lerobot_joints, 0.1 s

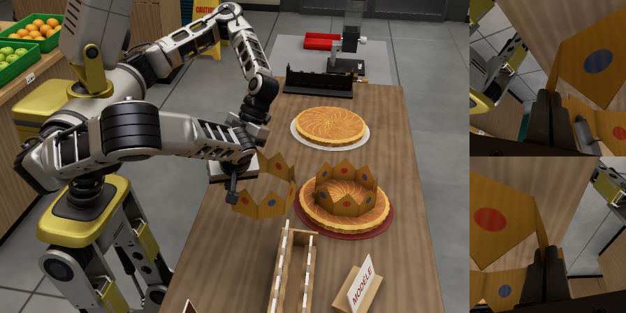R joints 126 18 -132 108 -24 41 107, 357 13 184, -22 46 -86, -91 -42 0, 1. L joints 116 44 -119 113 134 -62 106, 343 93 186, -29 -43 -86, 83 -56 0, 1. Torso joints 450. Base. Camera 591 -869 892, -20 80 -57, 97 24 -1
{"right_j1.pos": 126.5, "right_j2.pos": 18.4, "right_j3.pos": -132.0, "right_j4.pos": 107.5, "right_j5.pos": -24.0, "right_j6.pos": 40.9, "right_j7.pos": 107.3, "right_grip.pos": 1, "left_j1.pos": 115.8, "left_j2.pos": 44.5, "left_j3.pos": -119.2, "left_j4.pos": 113.2, "left_j5.pos": 134.2, "left_j6.pos": -61.6, "left_j7.pos": 106.1, "left_grip.pos": 1, "t1.pos": 449.6, "forward.pos": 0.0, "left.pos": 0.0, "turn_left.pos": 0.0}

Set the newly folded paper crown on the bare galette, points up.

{"right_j1.pos": 127.6, "right_j2.pos": 18.2, "right_j3.pos": -132.7, "right_j4.pos": 109.1, "right_j5.pos": -23.7, "right_j6.pos": 38.4, "right_j7.pos": 109.6, "right_grip.pos": 0, "left_j1.pos": 116.0, "left_j2.pos": 44.4, "left_j3.pos": -119.5, "left_j4.pos": 113.3, "left_j5.pos": 133.9, "left_j6.pos": -60.2, "left_j7.pos": 108.3, "left_grip.pos": 0, "t1.pos": 449.6, "forward.pos": 0.0, "left.pos": 0.0, "turn_left.pos": 0.0}
